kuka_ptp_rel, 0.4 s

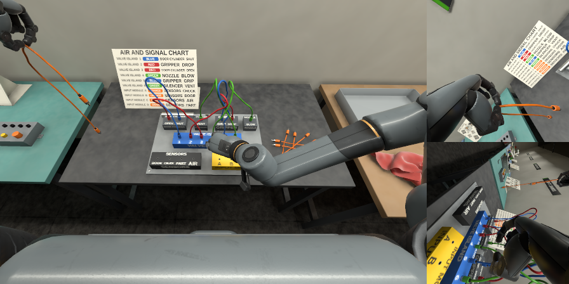R joints 76 60 -119 132 -21 -54 59, 448 -33 197, 67 -16 -73, 29 96 6, 9, tips 18 28 107, 26 64 109, 6 44 75, -13 40 66. L joints 88 110 -78 117 76 -66 27, 549 472 493, 0 34 -94, -100 -2 -1, 0, tips 18 -38 108, 24 -52 109, 6 -45 63, -14 -43 56. Torso joints 773. Base. Head 0 57. Camera 120 0 714, 54 0 -84, 0 -100 0

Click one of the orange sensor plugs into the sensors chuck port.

R: GRIP(9.7)
L: GRIP(0.6)
